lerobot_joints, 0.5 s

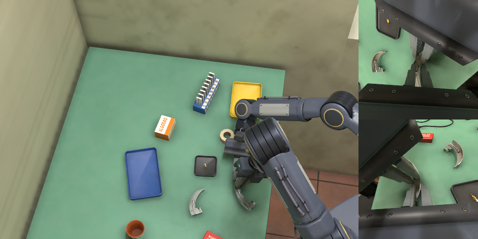R joints -25 95 4 35 29 81 63, 439 234 19, -62 52 -58, 65 76 -3, 11. L joints -7 44 -2 118 -72 46 50, 409 242 33, 7 40 -91, -32 -86 -40, 10. Torso joints 526. Camera -254 717 1807, 47 -20 -86, -47 -88 -5
{"right_j1.pos": -25.2, "right_j2.pos": 94.9, "right_j3.pos": 4.0, "right_j4.pos": 35.1, "right_j5.pos": 28.5, "right_j6.pos": 81.4, "right_j7.pos": 62.5, "right_grip.pos": 10, "left_j1.pos": -7.3, "left_j2.pos": 44.1, "left_j3.pos": -1.8, "left_j4.pos": 118.0, "left_j5.pos": -71.9, "left_j6.pos": 45.7, "left_j7.pos": 50.5, "left_grip.pos": 9, "t1.pos": 526.3}

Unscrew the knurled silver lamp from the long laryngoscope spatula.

{"right_j1.pos": -25.2, "right_j2.pos": 94.9, "right_j3.pos": 3.8, "right_j4.pos": 35.3, "right_j5.pos": 28.4, "right_j6.pos": 81.0, "right_j7.pos": 62.4, "right_grip.pos": 0, "left_j1.pos": -12.5, "left_j2.pos": 46.5, "left_j3.pos": -5.0, "left_j4.pos": 121.3, "left_j5.pos": -81.3, "left_j6.pos": 46.1, "left_j7.pos": 61.1, "left_grip.pos": 9, "t1.pos": 526.1}
